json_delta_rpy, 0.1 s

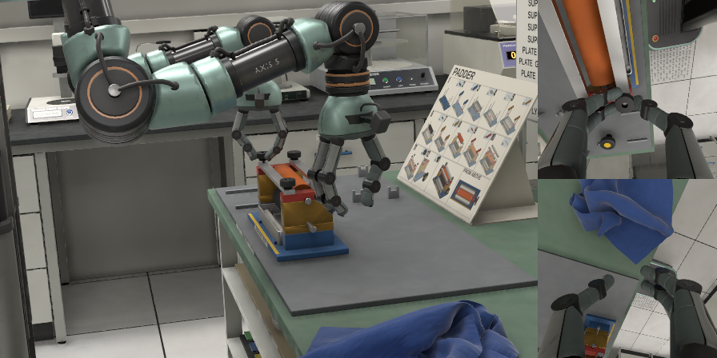R 421 -340 1016, 0 0 -100, -93 -36 0, 36, tips 0 -27 145, 12 26 147, -12 26 147. L 403 225 976, -1 3 -100, -98 21 1, 15, tips 0 15 145, 12 -15 145, -12 -20 145. Base. Camera 84 -1488 1332, 19 96 -23, 98 -20 -5

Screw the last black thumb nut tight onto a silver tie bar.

{"left": {"position": {"x": -0.2, "y": 0.9, "z": 0.0}, "rotation": {"roll": -0.2, "pitch": 0.3, "yaw": -11.8}, "grip": 0.00}}
